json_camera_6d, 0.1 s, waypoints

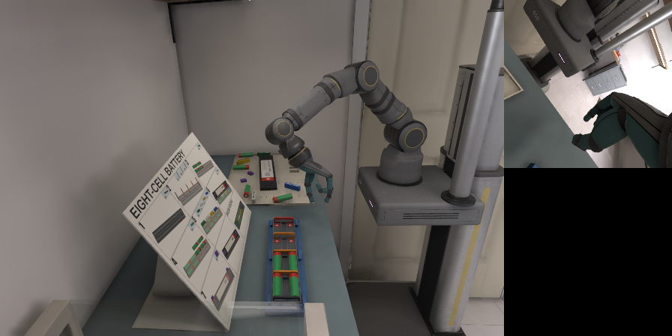R 186 84 888, 4 98 17, 100 -2 -9, 16, tips 13 19 105, 13 59 105, 5 36 62. Base. Camera 1389, -6 -91 -41
{"arm": {"position": [0.186, 0.084, 0.888], "rotation": [0.086, -0.172, 0.981, 0.996, -0.021, -0.091], "gripper": 0.016, "thumb": [0.013, 0.019, 0.105], "index": [0.013, 0.059, 0.105], "middle": [0.005, 0.036, 0.062]}, "base": [0.000, 0.000, 0.000]}

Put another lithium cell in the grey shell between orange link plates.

{"arm": {"position": [0.186, 0.084, 0.888], "rotation": [0.090, -0.174, 0.981, 0.995, -0.019, -0.095], "gripper": 0.017, "thumb": [0.013, 0.019, 0.105], "index": [0.013, 0.059, 0.105], "middle": [0.005, 0.036, 0.062]}, "base": [0.000, -0.012, 0.000]}
